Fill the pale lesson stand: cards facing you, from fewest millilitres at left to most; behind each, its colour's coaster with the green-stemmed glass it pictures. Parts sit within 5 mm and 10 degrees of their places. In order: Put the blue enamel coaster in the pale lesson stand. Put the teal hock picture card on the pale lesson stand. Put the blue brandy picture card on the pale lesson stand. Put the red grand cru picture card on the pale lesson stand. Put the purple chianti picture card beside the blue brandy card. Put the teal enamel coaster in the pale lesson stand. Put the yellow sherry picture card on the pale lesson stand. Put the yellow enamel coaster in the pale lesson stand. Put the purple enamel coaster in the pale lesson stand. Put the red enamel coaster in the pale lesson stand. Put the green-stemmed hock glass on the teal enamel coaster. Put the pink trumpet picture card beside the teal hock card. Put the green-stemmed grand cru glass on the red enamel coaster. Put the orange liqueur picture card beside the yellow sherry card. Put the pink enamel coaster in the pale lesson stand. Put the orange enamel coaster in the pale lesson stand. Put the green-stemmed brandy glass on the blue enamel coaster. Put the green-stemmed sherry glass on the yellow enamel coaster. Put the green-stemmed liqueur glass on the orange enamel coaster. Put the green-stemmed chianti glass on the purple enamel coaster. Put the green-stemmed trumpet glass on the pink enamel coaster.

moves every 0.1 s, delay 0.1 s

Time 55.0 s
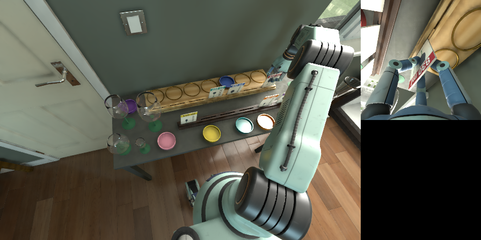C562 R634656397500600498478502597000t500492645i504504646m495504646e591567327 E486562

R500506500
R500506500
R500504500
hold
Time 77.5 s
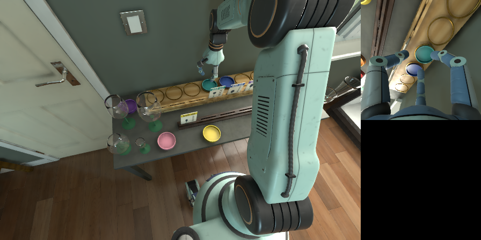C562 R536633383501600498478502598044t500467647i525514647m475514647e541524309 E486562

R475498455497500500500t500504498i493496497m508496497
R475502455t500503500i498499500m503499500
R475504455498500500500t500505499i494497498m506497498
R476505455t500512496i488493494m512493494
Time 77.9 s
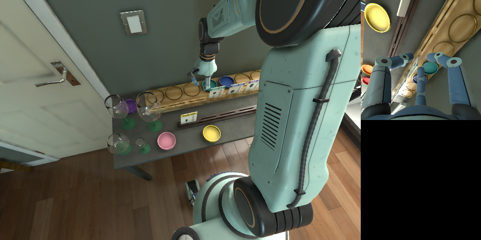C562 R526632366501600496478504597032t500474646i520511646m481511646e539518300 E486562

R476507455498500500500t500500501i502501501m498501501
R478510460t500496502
R481513466
R487514476i503502501
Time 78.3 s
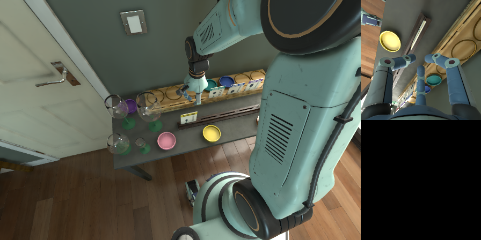C562 R516636347501600494478506597027t500478646i518510645m482511646e535513292 E486562

R492514486
R496513493
R500511498
R500508500
